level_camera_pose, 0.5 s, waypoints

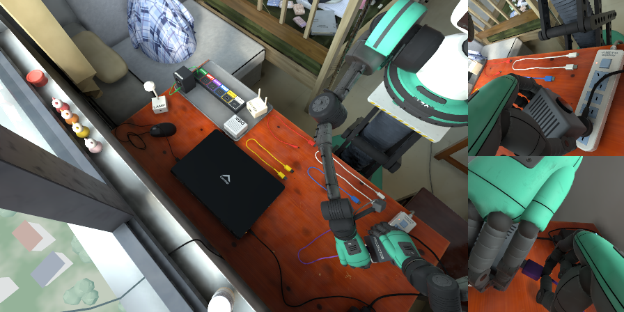R 350 785 23, 35 94 -1, 23 -9 -97, 0, tips 17 37 106, 19 52 109, 6 45 63, -10 43 56, -22 42 51. L 423 758 39, -1 100 -1, -5 -1 -100, 67, tips 32 -9 124, 21 -92 125, 4 -89 126, -13 -86 121, -28 -84 109. Base. Camera 878, -3 91 41, 100 3 0
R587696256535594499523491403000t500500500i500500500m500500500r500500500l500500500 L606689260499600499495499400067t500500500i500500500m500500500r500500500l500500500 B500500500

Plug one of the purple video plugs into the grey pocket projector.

R591696256535594500524491403000t502508496i502491494m500500501r500500501 L605689260498600499496499400052t493443480i499538495m501517497r501507499
